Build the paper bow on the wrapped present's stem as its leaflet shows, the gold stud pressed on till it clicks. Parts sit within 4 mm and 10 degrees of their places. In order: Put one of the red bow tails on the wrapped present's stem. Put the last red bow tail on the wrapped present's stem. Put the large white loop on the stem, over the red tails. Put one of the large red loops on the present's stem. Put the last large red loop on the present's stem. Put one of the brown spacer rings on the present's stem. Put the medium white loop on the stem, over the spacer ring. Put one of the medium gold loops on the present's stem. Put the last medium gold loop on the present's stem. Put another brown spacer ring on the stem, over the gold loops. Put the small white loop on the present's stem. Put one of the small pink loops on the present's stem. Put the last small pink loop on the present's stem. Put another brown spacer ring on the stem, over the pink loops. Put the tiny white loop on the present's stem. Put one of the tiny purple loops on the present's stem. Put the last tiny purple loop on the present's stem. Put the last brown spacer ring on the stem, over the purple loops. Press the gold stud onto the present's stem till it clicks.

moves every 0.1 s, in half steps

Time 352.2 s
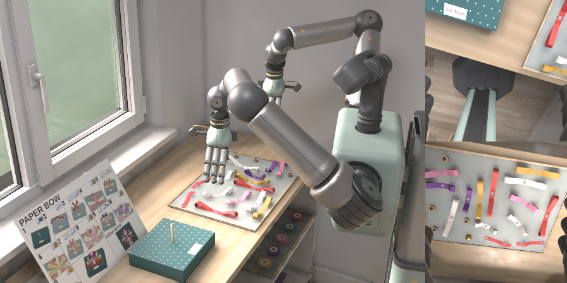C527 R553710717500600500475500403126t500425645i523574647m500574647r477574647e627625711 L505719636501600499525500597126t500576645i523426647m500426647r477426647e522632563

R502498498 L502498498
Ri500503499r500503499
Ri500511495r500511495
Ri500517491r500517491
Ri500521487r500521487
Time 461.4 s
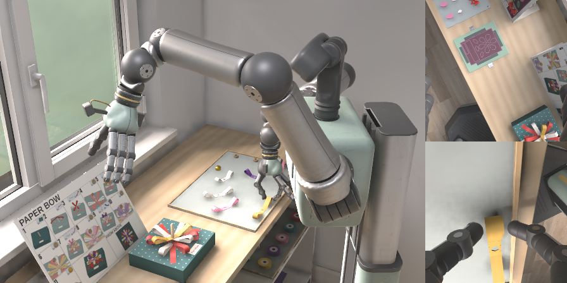C527 R551785698502596473590486458024t500478644i523602629m500519646r477601631e610672716 L438657531464591477447501585126t500576645i523426647m500426647r477426647e527597507

Rr500504496
R500500498r500504496
hold
Rr500504496
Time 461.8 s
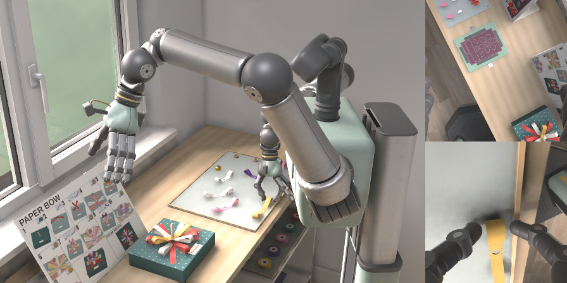C527 R551787698502596473590486458028t500477645i523602629m500522646r477600632e609672716 L438657531464590477447501585126t500576645i523426647m500426647r477426647e527597507

Rt500501500m500499500r500503497
Rt500505500m500495500
hold
Rt500505500m500495500
Rt500505500m500495500
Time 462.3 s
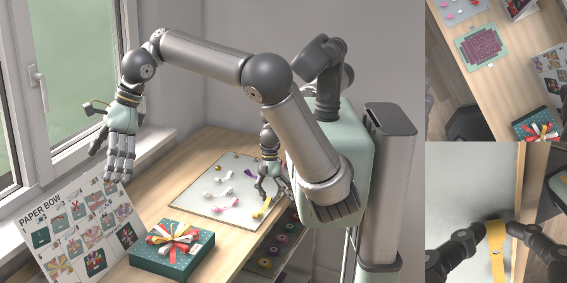C527 R551787698502596473590486458018t500481645i523602629m500517646r477599632e609672716 L438657531464590477447501585126t500576645i523426647m500426647r477426647e527597507

Rt500505500m500495500
Rt500505500m500495500
Rt500505500m500495500
Rt500505500m500495500
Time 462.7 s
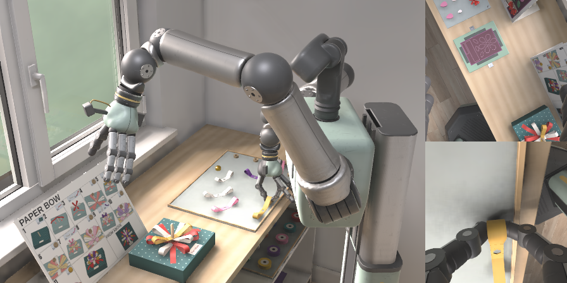C527 R551787698502596473590486458007t500487645i523602629m500511647r477599632e609672716 L438657531464590477447501585126t500576645i523426647m500426647r477426647e527597507

Rt500505500m500495500
Rt500501500m500498499
Rt500503498i500499501m500493496r500502498
Rt500506497i500497503m500488494r500499501
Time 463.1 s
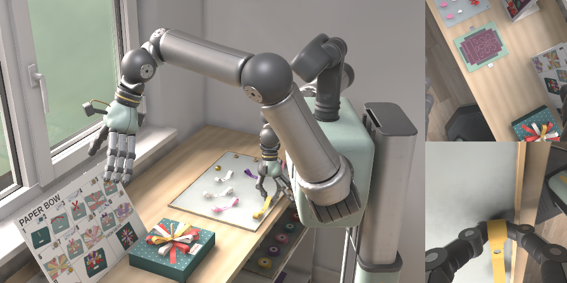C527 R551787698502596473590486458004t500488645i523602629m500510646r477598633e609672716 L438657531464590477447501585126t500576645i523426647m500426647r477426647e527597507

Rt500508496i500494505m500487494r500496503
R502496498i500494505r500494504
R502484498i500494505r500494504
R498470498t500506498i500494505m500487494r500493504
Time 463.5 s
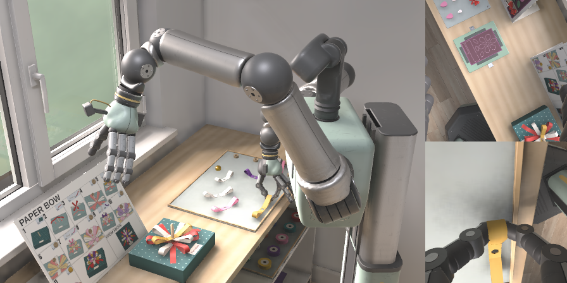C527 R551784698502596473590487458002t500490644i523595635m500509646r477592638e610672716 L438657531464590477447501585126t500576645i523426647m500426647r477426647e527597507

R477456492i500493505r500493504
R450446487500498500500i500493504r500493504e475502513
R419450479500492500500i500493504r500493504e441512531
R395460473500486500500i500493504r500493504e404516545
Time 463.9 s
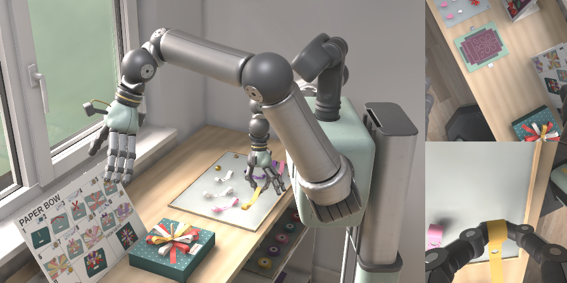C527 R537774695502596473592487462002t500490644i523587640m500509646r477584642e605672718 L439656531464590477447501585126t500576645i523426647m500426647r477426647e527597507

R382468467500482498500i500493504r500493503e374514544
R385476462500482498500t500505498i500493504r500495502e367512537
R385482456500480500500i500494503
R388486452500480502500
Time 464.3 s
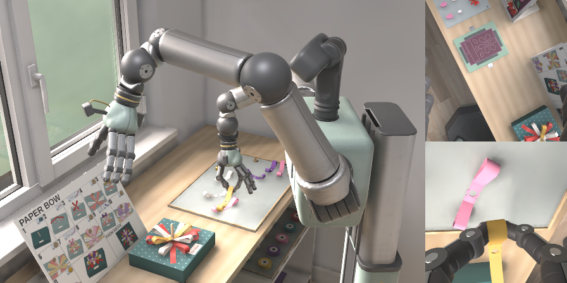C527 R511770687507596474596486476002t500490644i523579644m500509646r477578645e576674726 L438657531464590477447501585126t500576645i523426647m500426647r477426647e527597507

R389484446502480502500
R397480441502480500500
R401464436500478502500
R412450433500480502500
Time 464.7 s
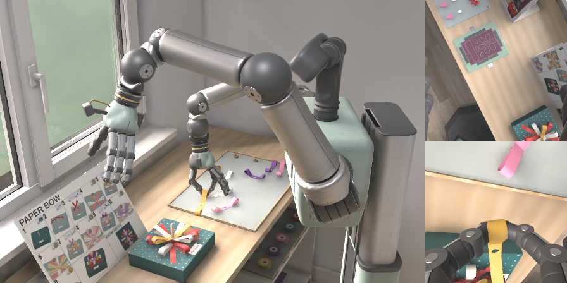C527 R489764674511597476599487491002t500490644i523578645m500509646r477578645e547674725 L438657531464590477447501585126t500576645i523426647m500426647r477426647e527597507

R417442424502480502500e387476464
R422444416502480500500e382454450
R430456409500480500500e389438440
R437468400500480502500e396450433
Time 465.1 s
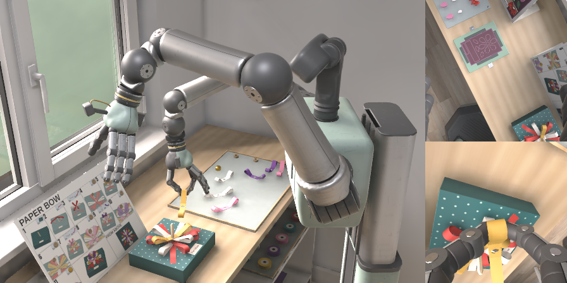C527 R472754656514597480599487506002t500490644i523578645m500509646r477578645e523665715 L438657531464590477447501585126t500576645i523426647m500426647r477426647e528597507

R451480401500486502500e410470431
R468494413500492500500
R481502440
R492508465
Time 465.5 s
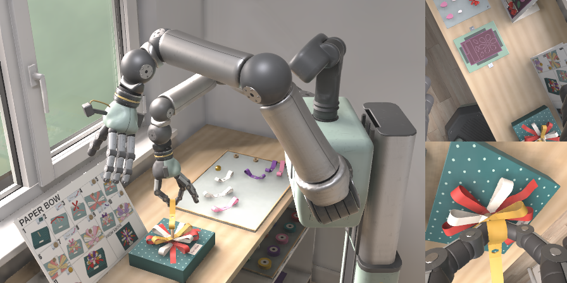C527 R465753641515597481599487511002t500490644i523578645m500509646r477578645e508661703 L438657530464591477447501585126t500576645i523426647m500426647r477426647e528596507

R498506486
R502502496
hold
R502498498500498500500
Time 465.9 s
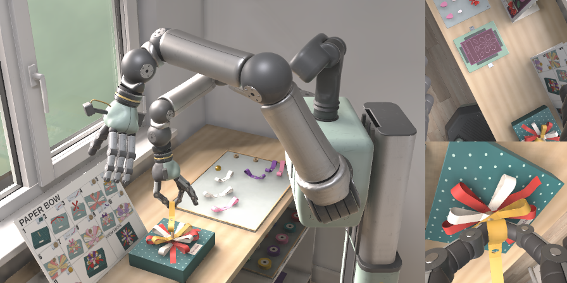C527 R465754639514597481599487511002t500490644i523578645m500509646r477578645e506662702 L438657531464590477447501585126t500576645i523426647m500426647r477426647e528596507

hold
hold
R502504500496500498500
R500508500494498499500
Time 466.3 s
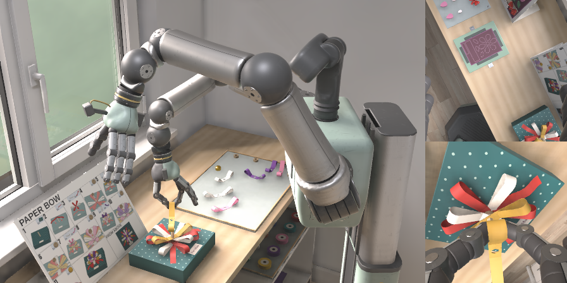C527 R465754639516597479598487512002t500490644i523578645m500509646r477578645e506662702 L438657530464591477447501585126t500576645i523426647m500426647r477426647e528596507

R500510500494498499500
R500512500494498497500
R502512500
R502512498i500499500m500486493
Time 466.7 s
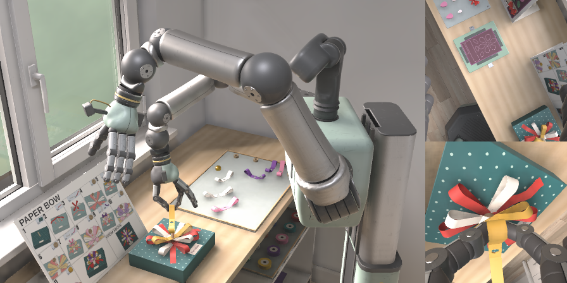C527 R464757639518595476598485514002t500490644i523578645m500509646r477578645e506664702 L438657531464591477447501585126t500576645i523426647m500426647r477426647e528596507

R502512498
R502512500
R502510500
R502508500
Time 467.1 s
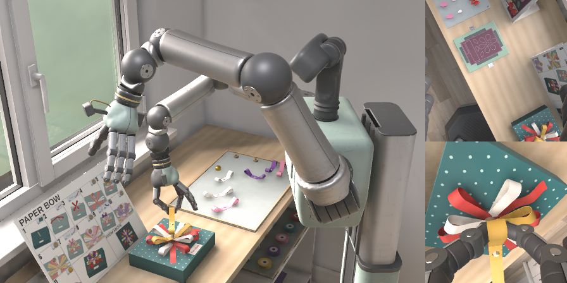C527 R464760639518595476598486514002t500490644i523577645m500509646r477578645e506666702 L438657531464590477447501585126t500576645i523426647m500426647r477426647e528596507

R502504500
Rt500502500m500490496
Rt500500501i500504499m500493497r500503499
Ri500507497r500506497
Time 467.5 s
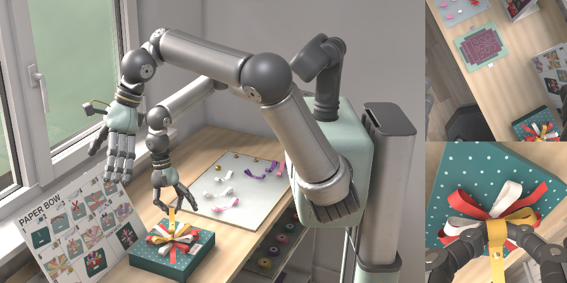C527 R464761639518595476598486514003t500489644i523580644m500509646r477579644e506666702 L438657531464591477447501585126t500576645i523426647m500426647r477426647e528596507

Ri500505498m500494498r500505498
Rt500501499i500498500m500498499r500499500
R502502498t500500499i500495502m500501500r500496502
R502508498
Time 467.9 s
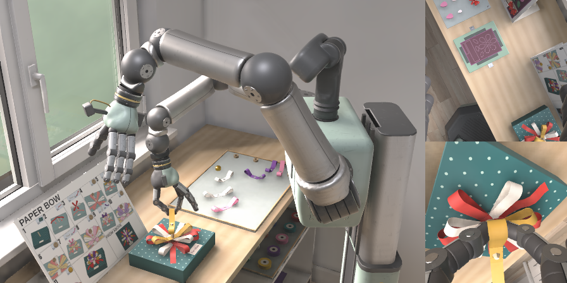C527 R464761639518595476598486514004t500489644i523579644m500511647r477580644e506666702 L438657531464591477447501585126t500576645i523426647m500426647r477426647e528596507

R502514498t500499500m500501500
R502526500t500498500m500501500
R504536500t500496500m500503499
R502534500t500491500i500508496m500508499r500508496
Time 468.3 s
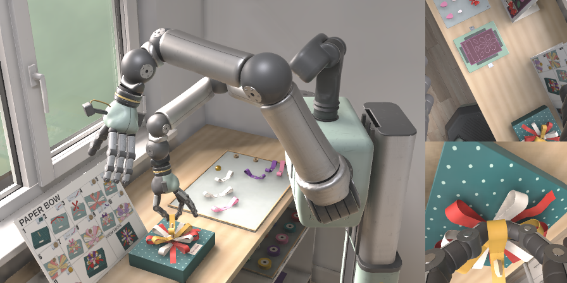C527 R464767639518595476598486514008t500487644i523578645m500513646r477579645e505669701 L438657531464591477447501585126t500576645i523426647m500426647r477426647e528596507

R502526498t500486501i500516491m500511500r500515491
R504510500t500482501i500517490m500512501r500516490
R502490500t500487501i500515490r500515490
R502480498t500496500i500510493m500504500r500511492
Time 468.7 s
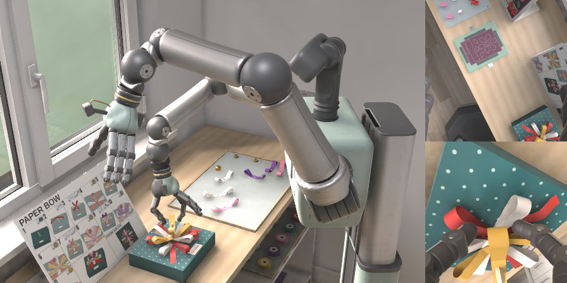C527 R464769639518595476598486514036t500471645i523597634m500525647r477597634e505670701 L438657531464591477447501585126t500576645i523426647m500426647r477426647e528596507

R502482498t500501500i500507495
R502488498t500503500i500504497r500504497
hold
Rr500501499
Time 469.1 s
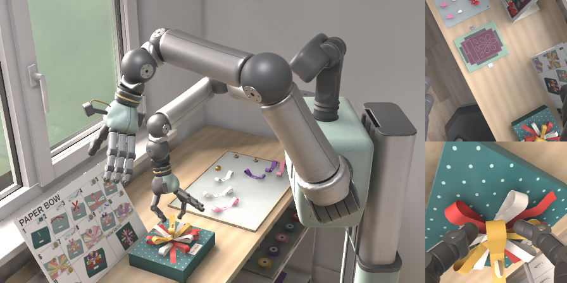C527 R464767639517595476598486514035t500473645i523602630m500525646r477603629e505669701 L438657531464590477447501585126t500576645i523426647m500426647r477426647e528596507

hold
hold
Rt500493502m500507502r500503497
Rt500477505m500523504
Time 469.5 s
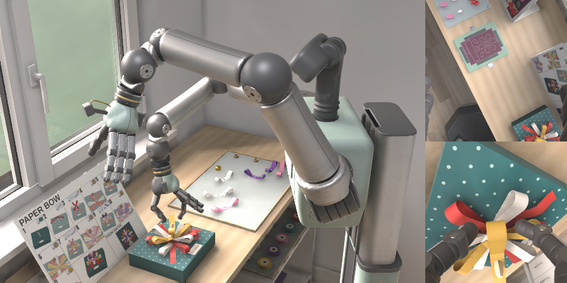C527 R464767639517595476598486514037t500472645i523602630m500526647r477599632e505669701 L438657531464591477447501585126t500576645i523426647m500426647r477426647e528596507

Rt500461503m500538502r500504496
Rt500461499m500540498
Rt500469495m500528496
hold
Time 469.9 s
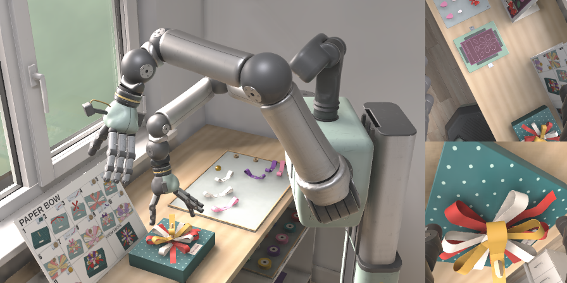C527 R464767639518595476598486514123t500430647i523602630m500571648r477600632e505669701 L438657531464591477447501585126t500576645i523426647m500426647r477426647e528596507

Rt500491497
hold
hold
hold
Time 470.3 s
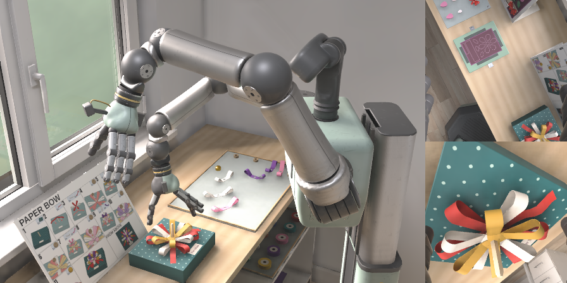C527 R464767639518595476598486514126t500425645i523602630m500574647r477600632e505669701 L438657531464591477447501585126t500576645i523426647m500426647r477426647e528596507

hold
hold
hold
hold
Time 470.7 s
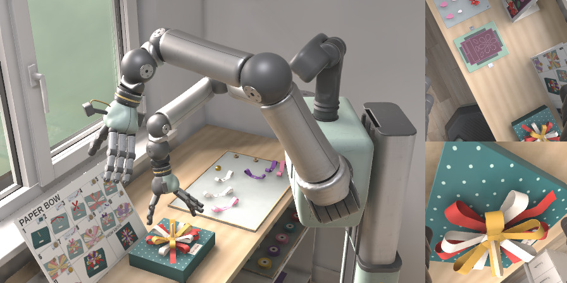C527 R464767639518595476598486514126t500424645i523602630m500574647r477600632e505669701 L438657531464591477447501585126t500576645i523426647m500426647r477426647e528596507

hold
hold
hold
hold
R503496512t500502500m500499500r500503497
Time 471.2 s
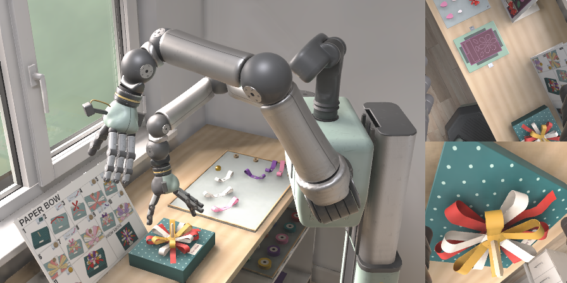C527 R464767639518595476598486514126t500424645i523602630m500574647r477600632e505669701 L438657531464591477447501585126t500576645i523426647m500426647r477426647e528596507

R505496530t500506500m500495500
R510496555500504500500t500509500m500492500
R515496581502512502500t500510500m500490500e544490537
R519498603502522502500t500510500m500490500
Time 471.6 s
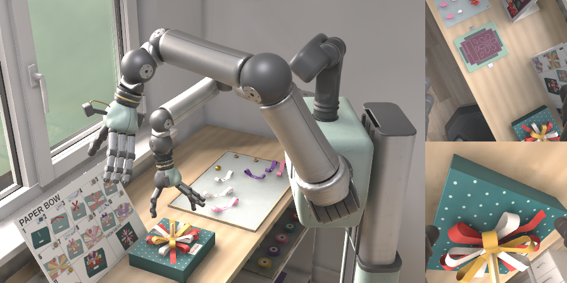C527 R466766651516596476598486510115t500433645i523602630m500565647r477599632e512668707 L438657530464591477447501585126t500576645i523426647m500426647r477426647e528596507

R525500616504530502500t500509500m500490500
R533502617506538501500t500507500m500490500
R537500617508544501500t500506500m500490500
R543502616508546501500t500506499m500490499
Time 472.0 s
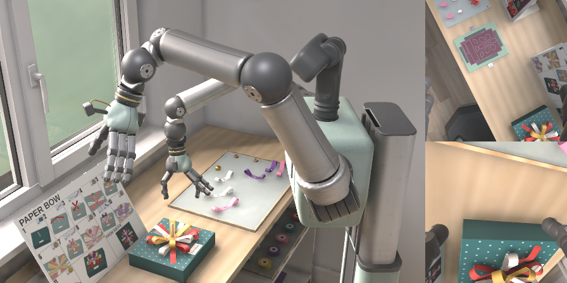C527 R471767673510596475598487487096t500441646i523602630m500554647r477599632e531670719 L438657531464590477447501585126t500576645i523426647m500426647r477426647e528596507

R547502616508546501500t500507499m500490497
R554502609508546501500t500507499m500489493
R560504604508546499500t500508500m500489489
R568506603508546497500t500508498m500490487
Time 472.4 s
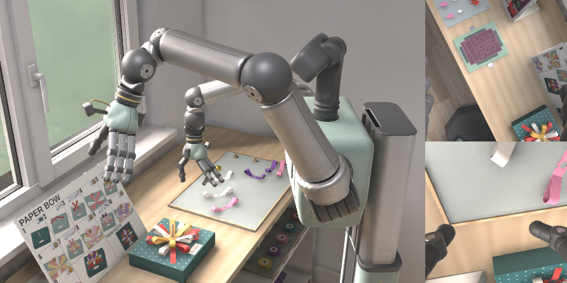C527 R483768701500598479585489449071t500449645i523602630m500538640r477599632e553673726 L438657531464591477447501585126t500576645i523426647m500426647r477426647e527596507

R573504599508546497500t500509495m500490490
R579504594508546497500t500509492m500496495
R586506587508544497500t500509489m500496498e588520496
R595508582506546497500t500510488e590514494
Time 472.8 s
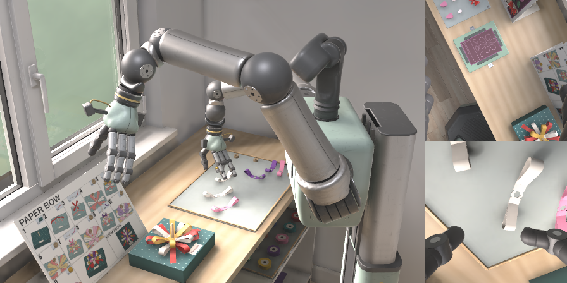C527 R500770723496599486562491422051t500461638i523602630m500530631r477599632e573677727 L438657531464591477447501585126t500576645i523426647m500426647r477426647e527596507

R596506572506546495500t500510491e581488489
R604506567507546493500t500505500m500495498r500503497e575472486
R607506561508546495500t500495504m500499500r500504497e577470484
R610506550506544495500t500497500e576476480
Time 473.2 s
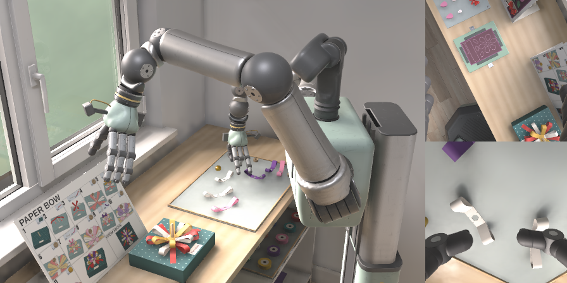C527 R522772738495599491531493405040t500468631i523602630m500526630r477599632e591673723 L438657531464591477447501585126t500576645i523426647m500426647r477426647e527597507

R615508544503544494500t500501497e574488476
R619510537503546494500t500504497
R618512531503546494500
R621512523503542494500t500503499e567494465
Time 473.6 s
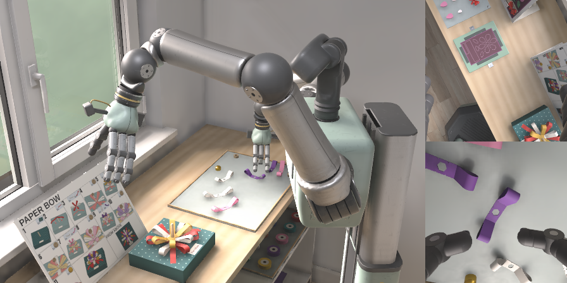C527 R544774746496600495501495400041t500469629i523602630m500527630r477602629e608670717 L438657531464590477447501585126t500576645i523426647m500426647r477426647e527597507

R619514517504534496500t500502500e566496463
R608516510502524498500e553498466 Le500498500
R595518508500516498500e539496472
R565516503e524500481
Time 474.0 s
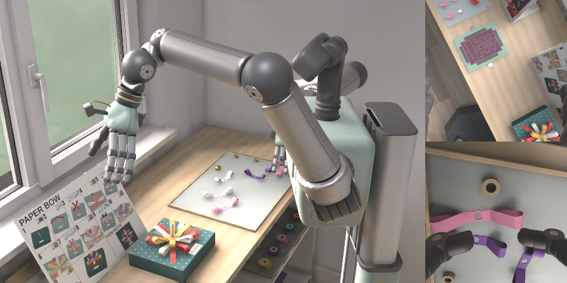C527 R570779750498600496477496403039t500471629i523602630m500527630r477603629e620669709 L439657530464591477447501585126t500576645i523426647m500426647r477426647e527597507

R536512500e511502491
R514508498e502504498
Re500504500
R502498498
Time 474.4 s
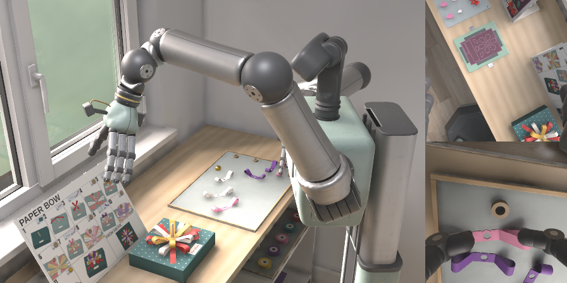C527 R575781750499600496477496403039t500471629i523602630m500527630r477603629e621670708 L438657531464591477447501585126t500576645i523426647m500426647r477426647e527596507

hold
hold
hold
R504504496t500503500m500497500
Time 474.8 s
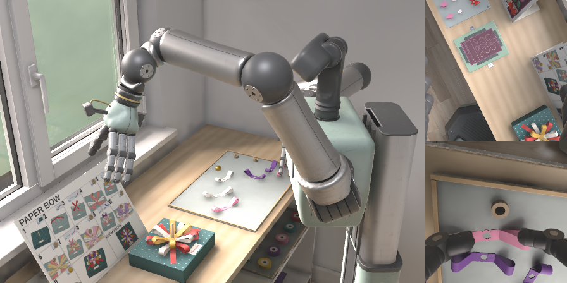C527 R575781750499600496477496403039t500471629i523602630m500527630r477603629e622670708 L438657531464590477447501585126t500576645i523426647m500426647r477426647e527596507

R503512494t500505500m500495500
R505524489
R507534487t500501499m500498499
R505540489502502500500t500504498i500498501m500493497r500497503
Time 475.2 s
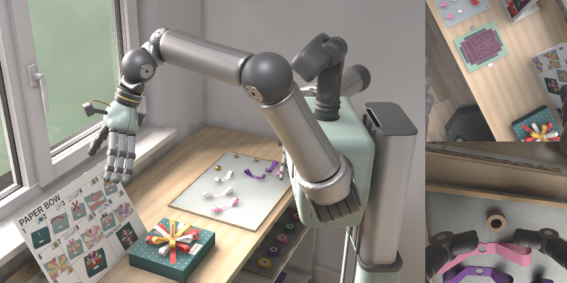C527 R576787748499600496476496403030t500475629i523602630m500522630r477603629e622672708 L438657531464591477447501585126t500576645i523426647m500426647r477426647e527596507

R504540496t500501500i500500499m500499501r500500499
R502530498500500500500t500501500i500500499m500497500r500499500
R500518498t500506498i500497503m500491497r500498502
R502506498t500501500i500501500m500502500r500502498
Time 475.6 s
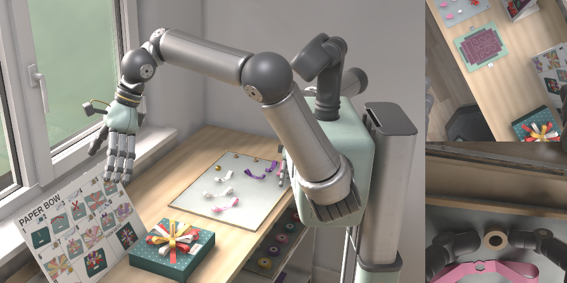C527 R576793748499600497476497403024t500477628i523601630m500518629r477598633e620675709 L438657531464591477447501585126t500576645i523426647m500426647r477426647e527596507

Rt500500501m500504502r500503497
Rt500498502i500502498r500504496
Rt500497502m500503501r500503498
Rt500501501m500498500r500504496
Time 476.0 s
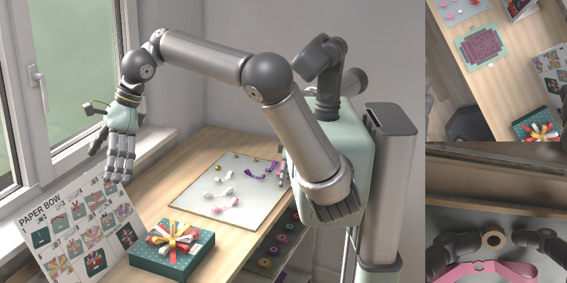C527 R576793748499600497476497403026t500478628i523602630m500522631r477599632e620675709 L438657530464591477447501585126t500576645i523426647m500426647r477426647e527596507

Rt500505501m500495500
hold
Rm500495500
Rm500495500
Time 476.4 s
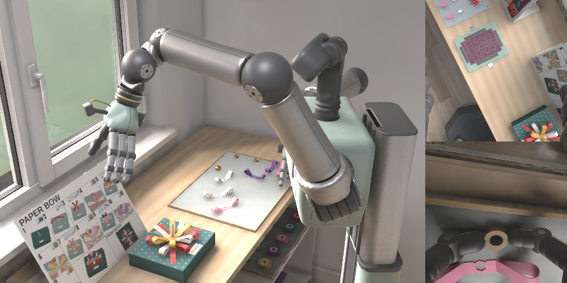C527 R576793748499600497476497403018t500481629i523603629m500517631r477602629e620675709 L438657531464590477447501585126t500576645i523426647m500426647r477426647e527596507

Rt500499500m500498499
Rt500501499i500496504m500496497r500498502
Ri500494505m500496497r500495504
R504498498t500503499i500494505m500495498r500494505
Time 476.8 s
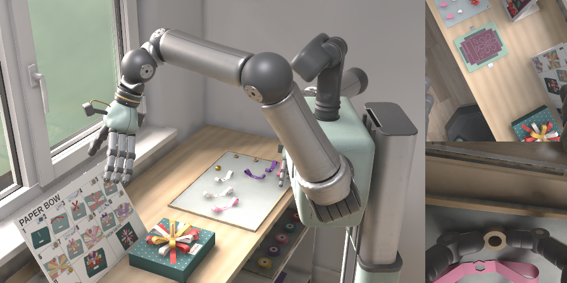C527 R576793748499600497476497403017t500481628i523599633m500515630r477599632e620675709 L438657531464591477447501585126t500576645i523426647m500426647r477426647e527596507

R504486498i500494505r500494505e506500495
R498470498i500494505r500494505
R469456495t500503499i500493505r500493505
R437450491i500496503r500493504
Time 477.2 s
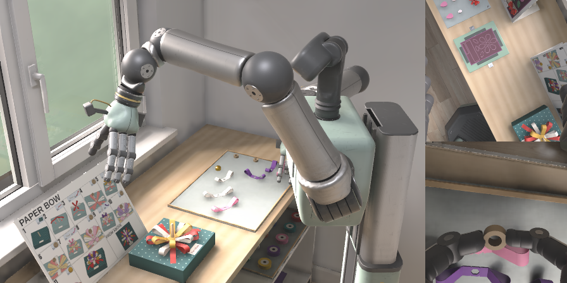C527 R574787748499600497476497403017t500481628i523593637m500515630r477593637e620673709 L439657531464590477447501585126t500576645i523426647m500426647r477426647e527596507

R404454488m500495498r500493504e461500530
R386464484500502500500i500498501r500493504e446512538
R377470479498504500500i500499500e430510544
R378470473498504500500i500499500r500496503e422508545
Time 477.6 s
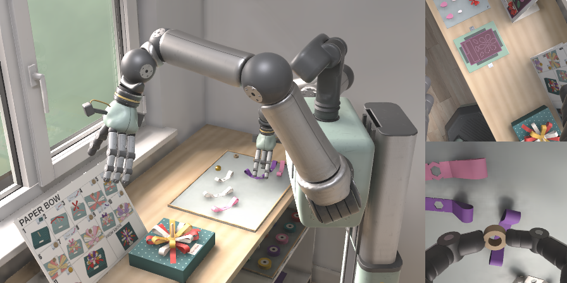C527 R546778744499600497474496403017t500481628i523589639m500515630r477584642e609673716 L438657531464590477447501585126t500576645i523426647m500426647r477426647e527597507

R381472465500504500500i500497502e420508539
R381474461500504502500i500495503r500498501
R384476454500504502500e411490532
R387478444500504500500e405492528
